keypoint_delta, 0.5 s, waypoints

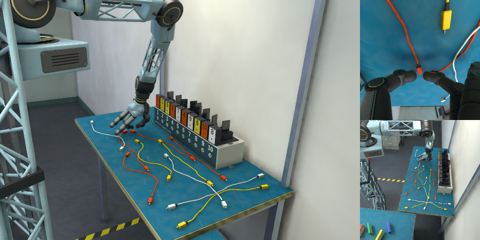R -230 655 1524, -23 95 21, -81 -7 -59, 13, tips 0 -20 157, 30 122 160, 0 17 160, -30 125 157. Camera 1493, 1 37 93, 100 -4 0

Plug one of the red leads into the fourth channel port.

R529533507429478503448474497i500504497m500500500r500500500
